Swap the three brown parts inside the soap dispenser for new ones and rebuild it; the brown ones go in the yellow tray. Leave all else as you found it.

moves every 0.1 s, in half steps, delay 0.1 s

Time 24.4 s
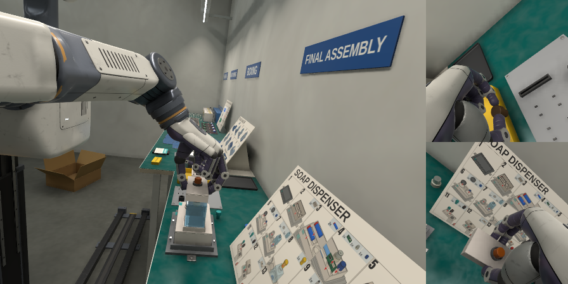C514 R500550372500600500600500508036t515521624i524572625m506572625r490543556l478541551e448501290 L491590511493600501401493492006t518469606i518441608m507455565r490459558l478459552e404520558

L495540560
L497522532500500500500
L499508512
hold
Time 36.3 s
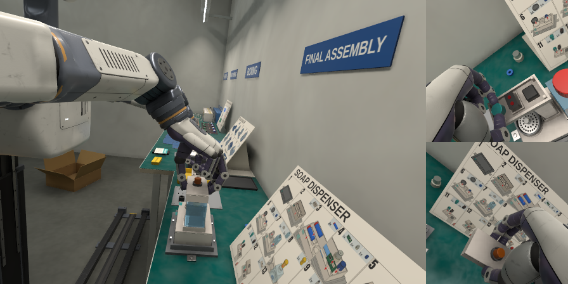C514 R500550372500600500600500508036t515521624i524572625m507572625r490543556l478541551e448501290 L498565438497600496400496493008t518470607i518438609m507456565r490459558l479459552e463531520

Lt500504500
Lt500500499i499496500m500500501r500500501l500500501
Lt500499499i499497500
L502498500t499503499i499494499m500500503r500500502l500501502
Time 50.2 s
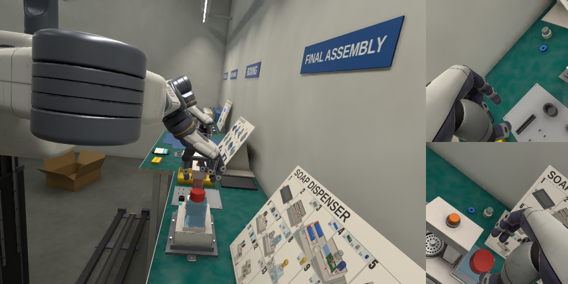C514 R500563411497599514598500521054t515513624i524581625m507581625r490540566l479539559e473508316 L494555485500600500402500519016t515475624i515431625m507457575r490460567l479461560e419518555

R502544500
R502538500e502514502
R500534500
R500520500
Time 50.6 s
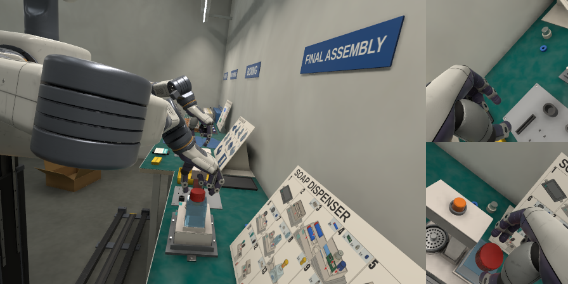C514 R500571411497599514598500521054t515513624i524581625m507581625r490540566l479539559e474511316 L495555485500600500402500519016t515475624i515431625m507457575r490460567l479461560e419518555

hold
R500500500
Rt500505500i500495500m500495500
hold
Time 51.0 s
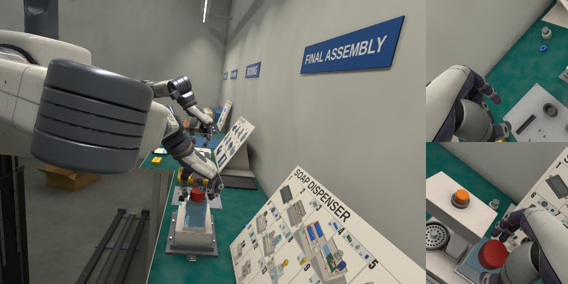C514 R500573411497599514598500521052t515514624i524580625m507580625r490540566l479539559e474512316 L494555485500600500402500519016t515475624i515431625m507457575r490460567l479461560e419518555

Rt500505500i500495500m500495500
Rt500504500i500495500m500495500
Rt500504500i500495500m500495500
Rt500504500i500495500m500495500
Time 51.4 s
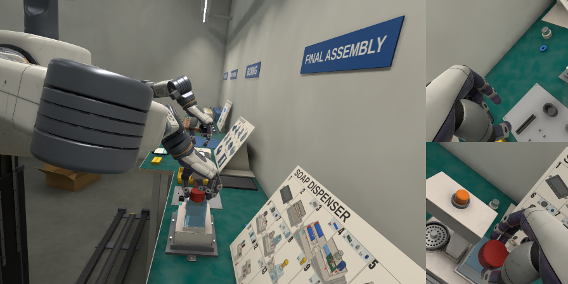C514 R500573411497599514598500521039t515519624i524573625m507573625r490540566l479539559e474512316 L494555485500600500402500519016t515475624i515431625m507457575r490460567l479461560e419518555

Rt500504500i500495500m500495500
Rt500499500i500495500m500495500
Rt500504499i499499500m500498499
Rt501515497i499496499m499495498r500500498l500500498
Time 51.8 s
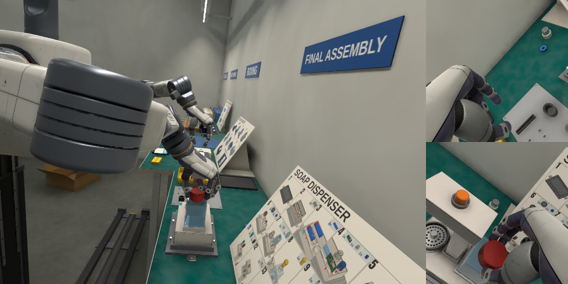C514 R500573411497599514598500521035t515519625i524569626m507569626r490540566l479539559e474512316 L494555485500600500402500519016t515475624i515431625m507457575r490460567l479461560e419518555

Rt502524494i499492498m499492497r500500497
Rt502524494i499490497m499490496r500500497l501500497
R500498500i498488497m500488496r500500497
R500488500r500500497l501501498
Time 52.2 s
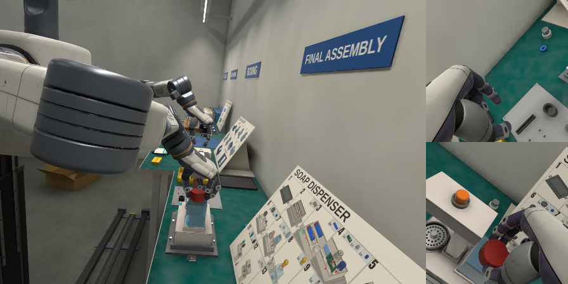C514 R500573411497599514598500521032t515523624i524570625m506570625r490540562l479539556e474512316 L494555485500600500402500519016t515475624i515431625m507457575r490460567l479461560e419518555

R500476500r500500497l501501498
R500468500r500500497l500500498
R500468500l500500498
R500480500r500501497l500500498
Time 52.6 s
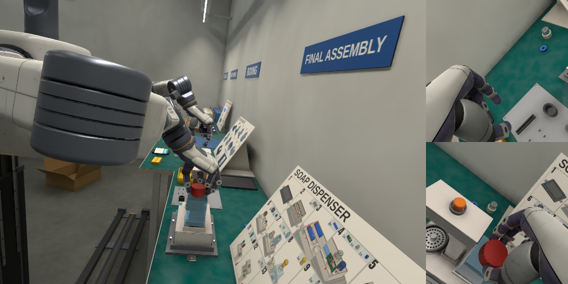C514 R500568411497599514598500521032t515522624i524570625m506569625r490540559l479540554e474509316 L494555485500600500402500519016t515475624i515431625m507457575r490460567l479461560e419518555

R500490500
R500498500t501523494l500501499
hold
Rr500501499l500501499
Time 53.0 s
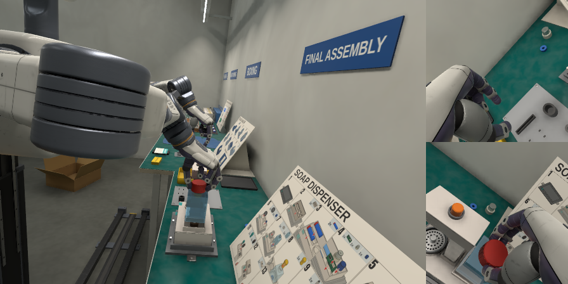C514 R500567411497599514598500521032t515522624i524569625m506569625r490541557l478541552e474509316 L495555485500600500402500519016t515475624i515431625m507457575r490460567l479461560e419518555

R499496484 L499492486502502500500
R500490454 L500480458504504498500
R502486432r499502499l500501499 L498468430506508497500
R501488426 L496462411508512497500
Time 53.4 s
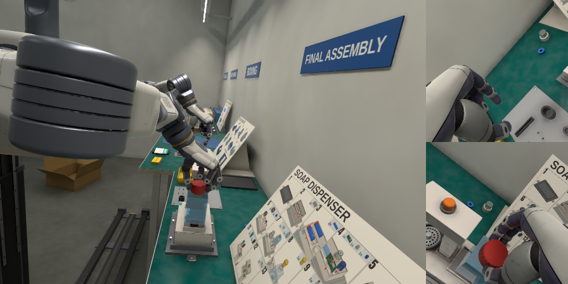C514 R500565404497599514598500521032t515522624i524569625m506570625r490542556l478542551e469508309 L494552479501600502402501521016t515475624i515431625m507457575r490460567l479461560e426519553

R500490430 L495464415510512497500
R500492432 L496474433508510497500
R501490422 L495482439508510495500
R498490403 L494484427510514495500
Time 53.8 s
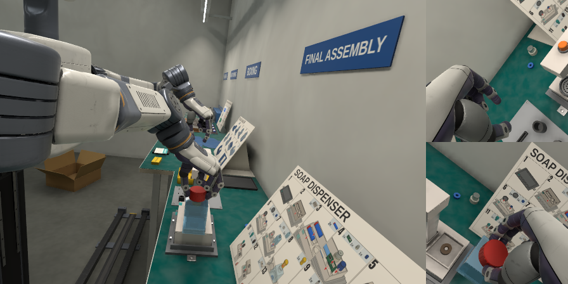C514 R500564390497599514598500521032t515522624i524569625m506570625r489543555l478542550e457507296 L494546464504600508404502529016t515475624i515431625m507457575r490460567l479461560e441519544

R499488398 L492486405515518493500e593488428
R500492410 L492492389517520493500e598482414
R501494440 L492502383517522493500
R500498474 L494514385515522493500
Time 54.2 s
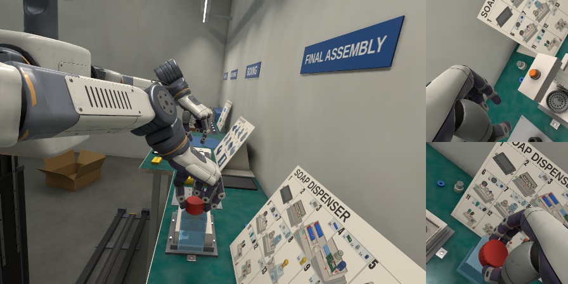C514 R500562372497599514598500521032t515522624i524569625m506570625r489543555l478542550e440507286 L492544444511598518409503541016t515475624i515431625m507457575r490460567l479461560e460516528

R500498496 L494526387515520493500
L494538391515518493500
L495552397513518493500
R500500498 L498570407513518493500
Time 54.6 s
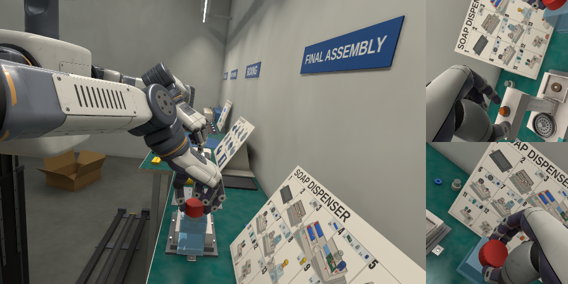C514 R500562372497599514598500521032t515522624i524569625m506570625r489543555l478542550e439507285 L491552422518595526415502553016t515475624i515431625m507457575r490460567l479461560e473518505

L505586424511516493500e521530426
L511598443510514495500e511538445
L517606465508512495500e501544468
L522610484506510497500e493548489
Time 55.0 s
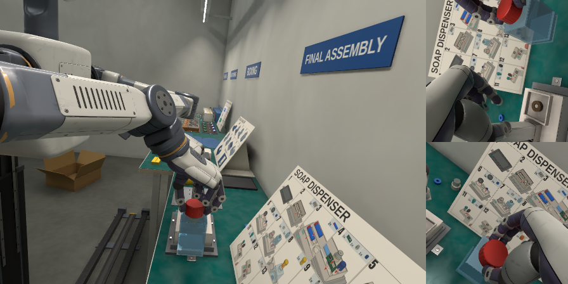C514 R500562371497599514598500521032t515522624i524569625m506570625r489543555l478542550e439508285 L493570410524592531421500561016t515475624i515431625m507457575r490460567l479461560e476525493

L520604498504508496500e490544501
L517586508502506496500
L511556509
L505526507500502500500
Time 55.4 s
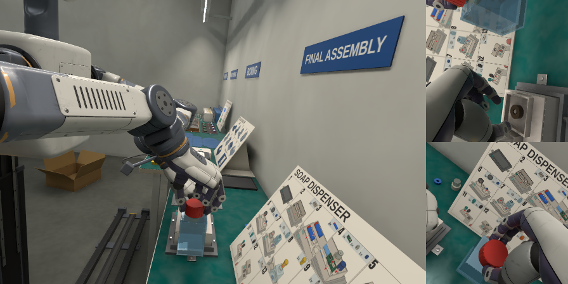C514 R500562372497599514598500521032t515522624i524569625m506570625r489543555l478542550e439508285 L497587411527591532424500565016t515475624i515431625m507457575r490460567l479461560e474533494

L502506502
hold
hold
L506512501
L512524503
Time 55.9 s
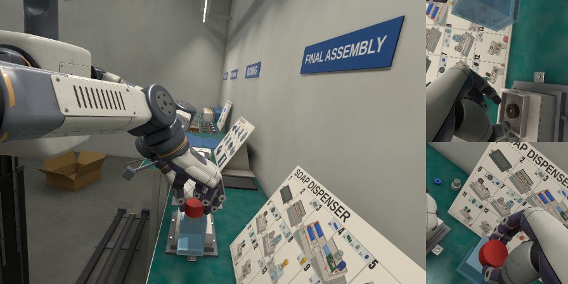C514 R500562372497599514598500521032t515522624i524569625m506570625r489543555l478542550e439508285 L497588411527591532424500565016t515475624i515431625m507457575r490460567l479461560e474533494

L512528503
L508522503
L502518500
L500518500
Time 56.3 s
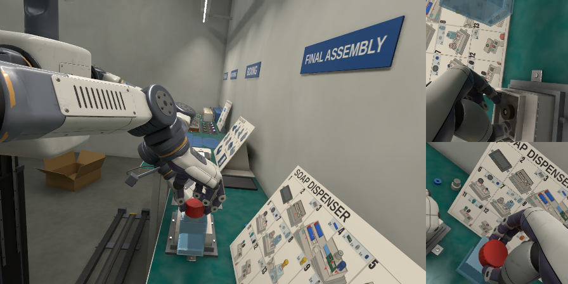C514 R500562372497599514598500521032t515522624i524569625m506570625r489543555l478542550e439508285 L499593411527591532424500565016t515475624i515431625m507457575r490460567l479461560e473536494

hold
L500506500
hold
Lt501494500i500505500
hold
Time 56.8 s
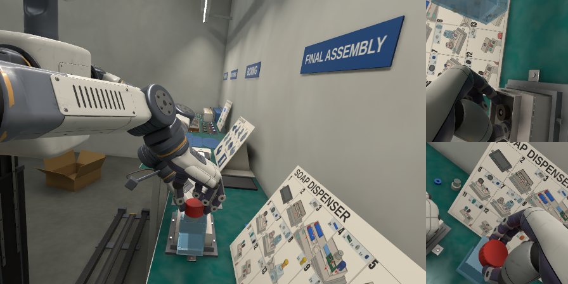C514 R500562372497599514598500521032t515522624i524569625m506570625r489543555l478542550e439508285 L499594411528591532424500565016t514475625i515432625m507457575r490460567l479461560e473537494

Li501505500
Lt501494500i501507500
Lt501499500
Li501509499
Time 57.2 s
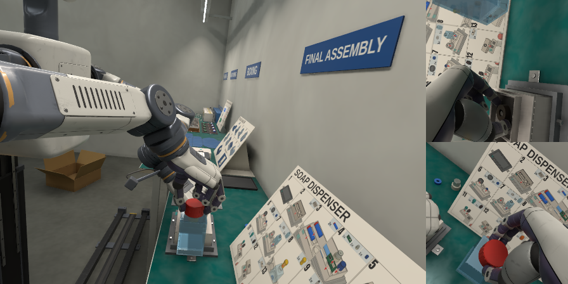C514 R500562372497599514598500521032t515522624i524569625m506570625r489543555l478542550e439508285 L499594411528591532424501565011t514472625i515435627m507457575r490460567l479461560e473537494

Li501510499
Li502510499
Lt501495499i501506498
Lt501489497i502511496m500500498r500500498l500500499
Lt502484496i503516495m500500497r500500497l500500497
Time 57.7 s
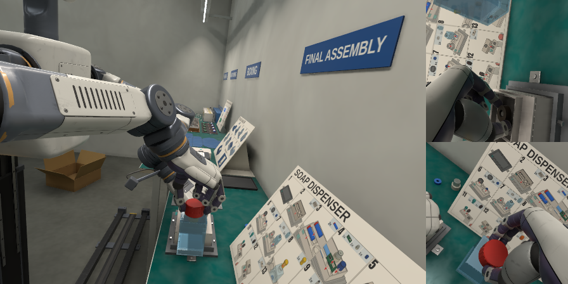C514 R500562371497599514598500521032t515522624i524569625m506570625r489543555l478542550e439508285 L500594411528591532424501565011t515473625i515437627m507457575r490460566l479461560e473537494

Lt502482495i503519494m500500497r500500497l501500497
L498504502m500500497r500500497l501499497
L498498502m500500497r500500497
L498492502m500500497r500500497l500500498
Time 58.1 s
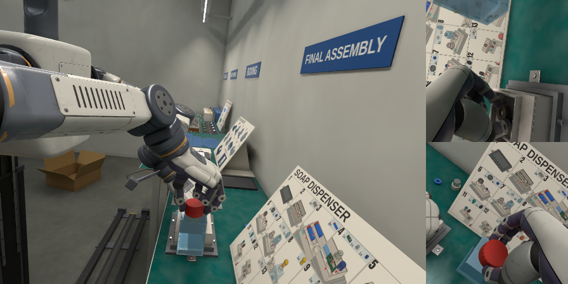C514 R500562372497599514598500521032t515522624i524569625m506570625r489543555l478542550e439508285 L499594411528591532424501565009t514471625i515438626m507457571r490460562l479460556e473537494

L498486502m500500497r500500497l500500498
L498480500
L498476500m500500497r500499497l500499498e506480501
L500478500
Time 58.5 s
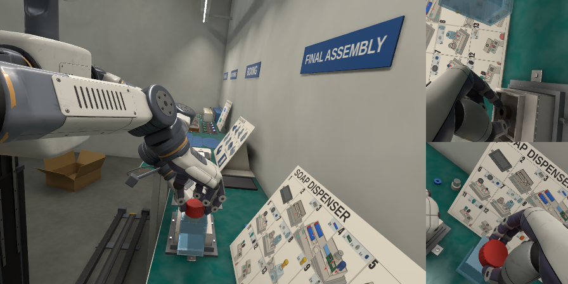C514 R500562372497599514598500521032t515522624i524569625m506570625r489543555l478542550e439508285 L499591411527591532424500565008t514471625i515439626m507456567r490460559l479460554e473535494

L500486500m500500497l500499498
L500496500r499499498l500499498
hold
Lm500499498r500499499
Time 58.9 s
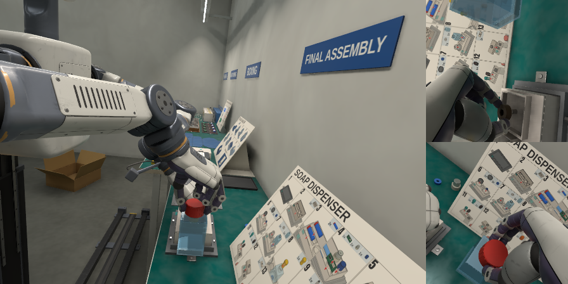C514 R500562372497599514598500521032t515522624i524569625m506570625r489543555l478542550e439508285 L499589411527591532424500565008t514471625i515439626m507456564r490458556l478458551e474533494

L496498500
L482486496
L467466491
L463438491
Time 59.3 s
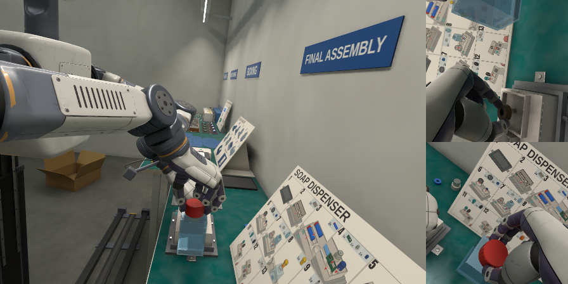C514 R500562372497599514598500521032t515522624i524569625m506570625r489543555l478542550e439508285 L496586410527591532424500565009t514471625i515439626m507455562r490458556l478458551e474532494

L466414495
L469398509e512448503
L468394523e509440515
L472398544
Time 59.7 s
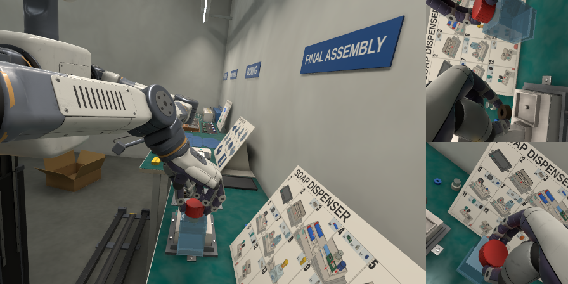C514 R500562371497599514598500521032t515522624i524569625m506570625r489543555l478542550e439508285 L489567412528591532424500565009t514471625i515439626m507455562r490458556l478458551e476524494

L479410556500500500500
L489434559
L499456556
L507470561
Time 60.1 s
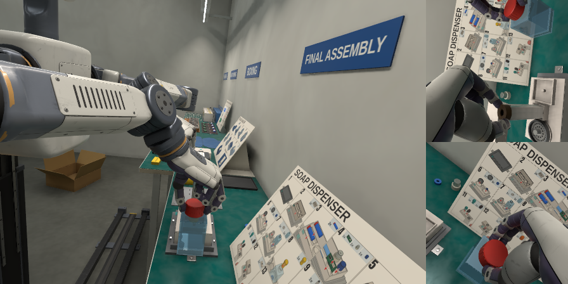C514 R500562372497599514598500521032t515522624i524569625m506570625r489543555l478542550e439508285 L487552424528591531424501565009t514471625i515439626m507455562r490458556l478458551e474516504

L514476571
L516482592500500498500e447488602
Re502494502 L519488608e427490618
L520498618e409498620
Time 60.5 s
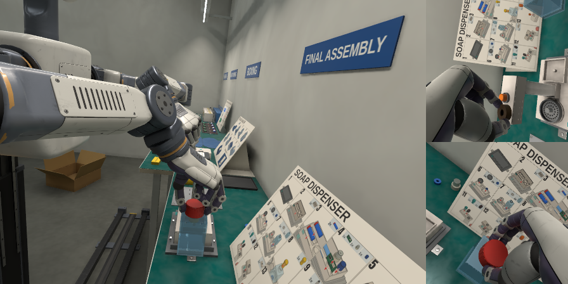C514 R500562371497599514598500521032t515522624i524569625m506570625r489543555l478542550e439508285 L490549440529590531424501565009t514471625i515439626m507455562r490458556l478458551e464514523

L518506620e395502615
L512518619e382508610
L510524613500500498500e379508592
L505526597e391508571
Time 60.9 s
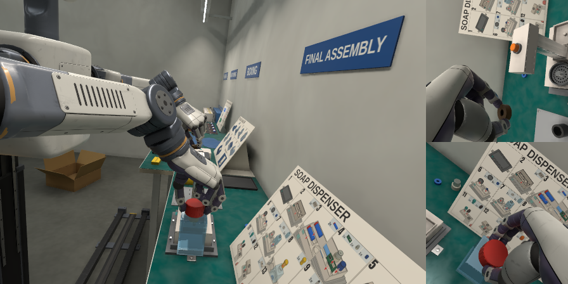C514 R500562372497599514598500521032t515522624i524569625m506570625r489543555l478542550e439506285 L493552463529590531424502565009t514471625i515439626m507455562r490458556l478458551e441515545

L503526579e409504552
L502524566498498500500e422500537
L503526562
L501536574
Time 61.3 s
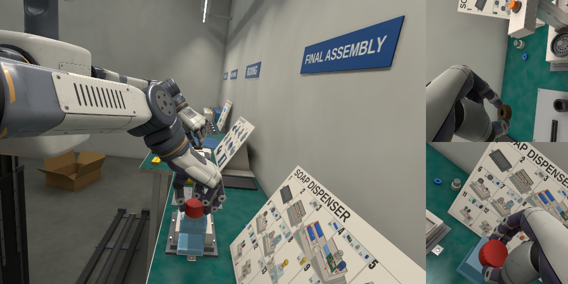C514 R500562371497599514598500521032t515522624i524569625m506570625r489543555l478542550e439507285 L493558479529590531424503565009t514471625i515439626m507455562r490458556l478458551e425516553

L502548591500500498500
L501560602
L499566604
L499570598
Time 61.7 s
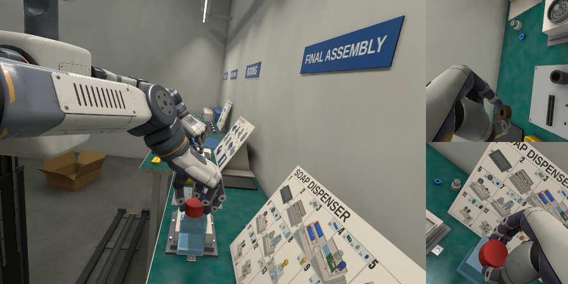C514 R500561372497599514598500521032t515522624i524569625m506570625r489543555l478542550e439507285 L493568496530590531424503565009t514471625i515439626m507455562r490458556l478458551e406515558

L500572594498500498500
L500576594
L500578592
L500580590
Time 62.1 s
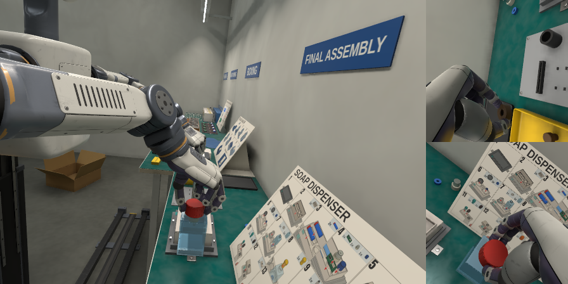C514 R500562372497599514598500521032t515522624i524569625m506570625r489543555l478542550e439507285 L494583515531590530424504565009t514471625i515439626m507455562r490458556l478458551e396513559

L499578584
L498566572
L499552556
L499528532
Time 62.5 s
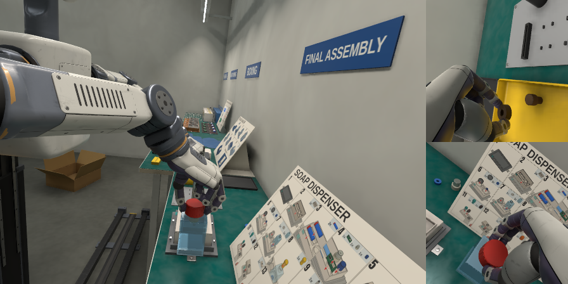C514 R500562372497599514598500521032t515522624i524569625m506570625r489543555l478542550e439507285 L493596530531590530424504565009t514471625i515439626m507455562r490458556l478458551e395513559

hold
hold
hold
L502500500
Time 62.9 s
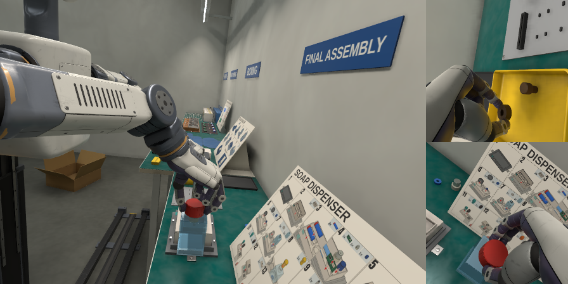C514 R500562372497599514598500521032t515522624i524569625m506570625r489543555l478542550e439507285 L493598531531590530424504565009t514471625i515439626m507455562r490458556l478458551e395514559

L502504500
L502520500
L500536498
L502542500
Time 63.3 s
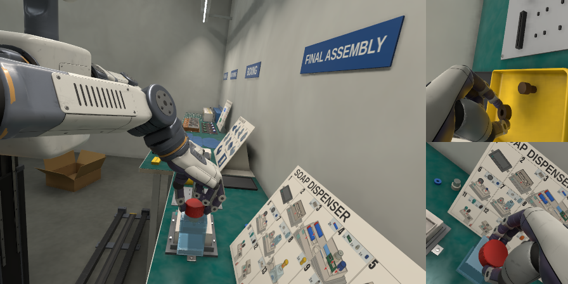C514 R500562372497599514598500521032t515522624i524569625m506570625r489543555l478542550e439507285 L493601531531590530424504565009t514471625i515439626m507455562r490458556l478458551e396515559

L502536500
L500528500
L498520500t502488497i502513496
L500510500t501496499i501505499
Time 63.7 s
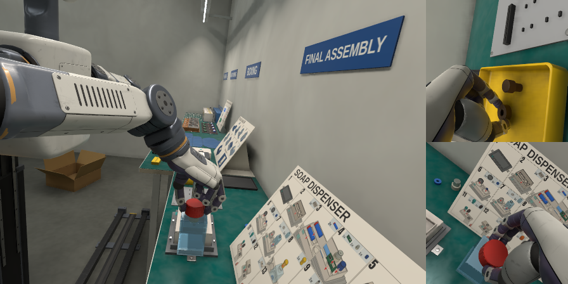C514 R500562372497599514598500521032t515522624i524569625m506570625r489543555l478542550e439507285 L494607531531590530424504565009t515471625i515439626m507455562r490458556l478458551e399517559

Lt500501500i500499500
Lt500503500i500497500
Lt500505500i499496499
Lt501511500i500488499m500501505r500500503l500502504
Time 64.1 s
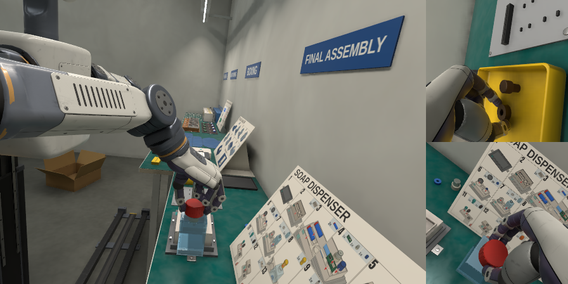C514 R500562371497599514598500521032t515522624i524569625m506570625r489543555l478542550e439507285 L494607531531590530424504565013t514473624i515435626m507455562r490458556l478458551e399518559

Lt501513500i500490499m500501504r500501504l500501503
Lt501512500i500495500m499501509r500502507l501502505
Lt502508500i500501500m499500506l500500503
Lm500500506r500501504l500500503
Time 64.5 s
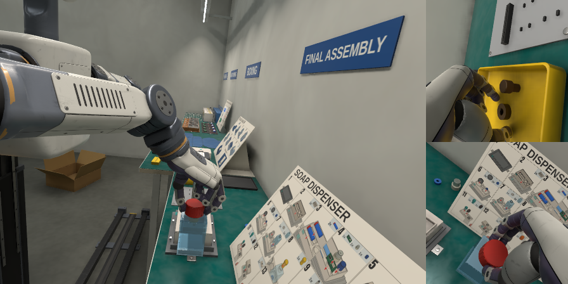C514 R500562371497599514598500521032t515522624i524569625m506570625r489543555l478542550e439507285 L494607531531590530424504565026t514483624i515426626m506457571r490460563l479460556e399518559

Lt503504500m500500502l500500502
Lm500500502r500500502
Lt503503501l500500501
Lt503502501l500500501
L500488500t503501501l501501501
L500462500
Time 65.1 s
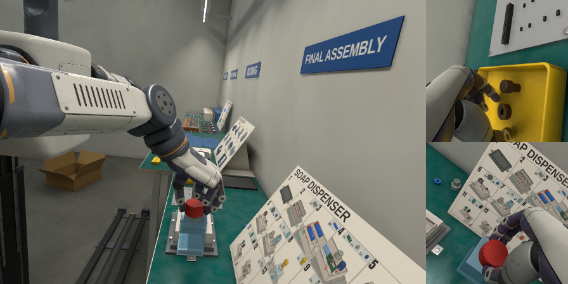C514 R500562371497599514598500521032t515522624i524569625m506570625r489543555l478542550e439507285 L494607531530590531424504565028t516485624i515427626m506457574r490460566l478461559e399517559

L507442491500502498500t500495500i500501500
L512442475500504500500
L524452452500506500500t498498500i500502500
L538458429500510500500t499496499i500506499m500500499
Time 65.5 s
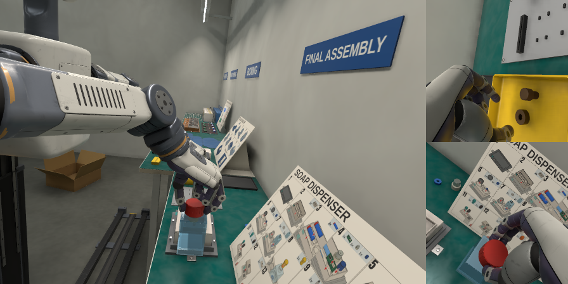C514 R500562372497599514598500521032t515522624i524569625m506570625r489543555l478542550e439507285 L497595525532590530426504567023t515481625i515428626m506457574r491460566l479461559e398515559

L550464410500514500500t499497500i500501500m500499500e559514495
L555474402500518502500t500498500i500499500
L557482399502520502500m500500501
L555492396502522502500
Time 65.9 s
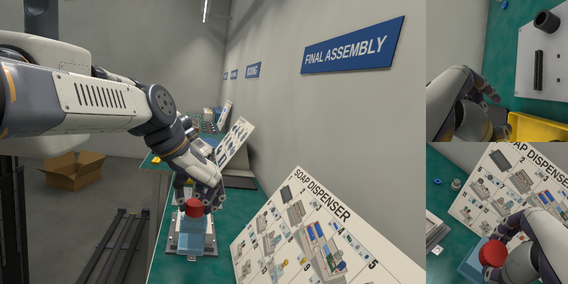C514 R500562372497599514598500521032t515522624i524569625m506570625r489543555l478542550e439507285 L506591508534590527433503574021t515478624i515429625m506456574r491460566l479461559e411519557

L555494398500524500500
L553496400500524500500
L546498412502520500500
L536498429502516500500
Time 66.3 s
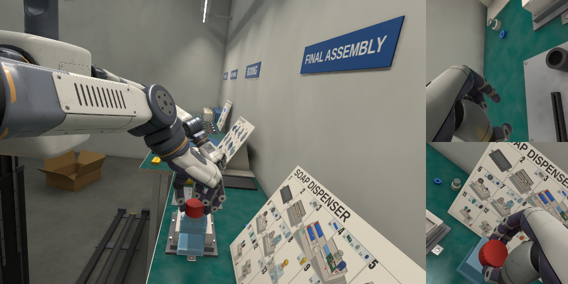C514 R500562372497599514598500521032t515522624i524569625m506570625r489543555l478542550e439507285 L518590486537590522447502585021t515478624i515428625m506457574r491460566l479461559e428524551

L533500441500516500500e557504471
L534500439500516500500e557500469
L541502425500518500500
L548504410500520500500
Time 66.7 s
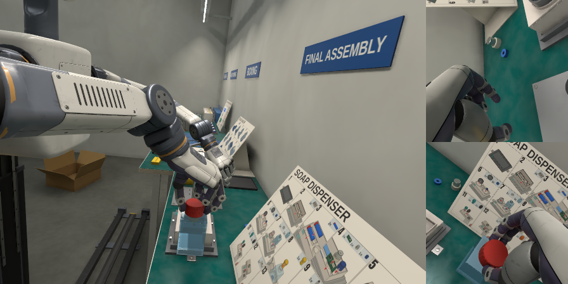C514 R500561372497599514598500521032t515522624i524569625m506570625r489543555l478542550e439507285 L524590475539590518455501589021t515478624i515429625m506457574r491460566l479461559e440525544

L555506398502522502500
L558508395502522502500
L555514398502520500500
L553520400500518500500e570510418
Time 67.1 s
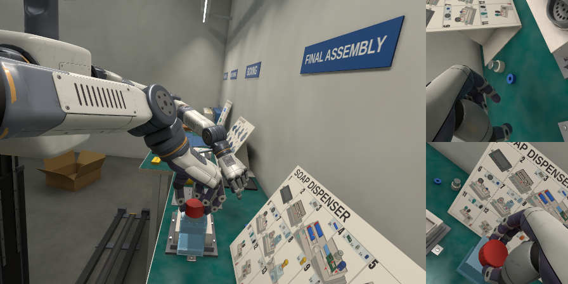C514 R500562372497599514598500521032t515522624i524569625m506570625r489543555l478542550e439507285 L535592455540591513469500595021t515478624i515429625m506457574r491460566l479461559e456527530

L546528414500514500500
L538530431500510500500
L524528454500506500500
L512514479
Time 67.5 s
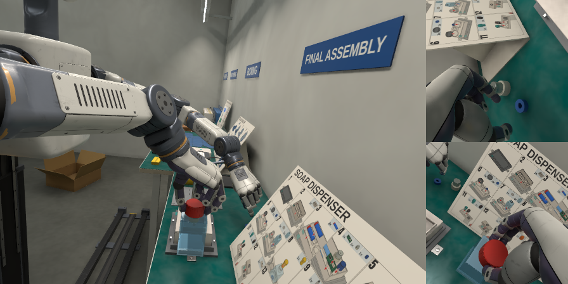C514 R500562371497599514598500521032t515522624i524569625m506570625r489543555l478542550e439507285 L543598440540591510476499597021t515478624i515428625m506457574r491460566l479461559e466530516

hold
hold
hold
L500500500
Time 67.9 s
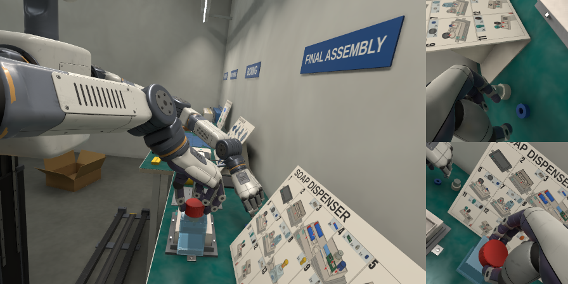C514 R500562372497599514598500521032t515522624i524569625m506570625r489543555l478542550e439507285 L543598439541591510477500597021t515478624i515428625m506457574r491460566l479461559e466531515

L500504500
L500522500
L498542500
L498548500
L500538500
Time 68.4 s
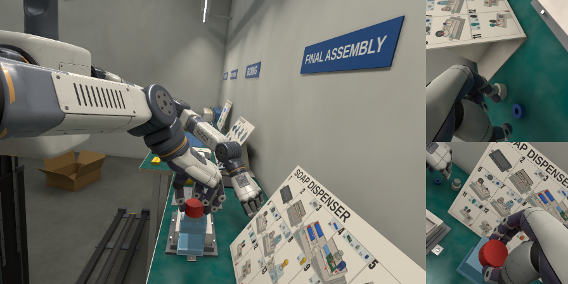C514 R500562372497599514598500521032t515522624i524569625m506570625r489543555l478542550e439507285 L543603439541591510477500597021t515478624i515428625m506457574r491460566l479461559e465534514

L500528502
L500522500
L500514500
hold
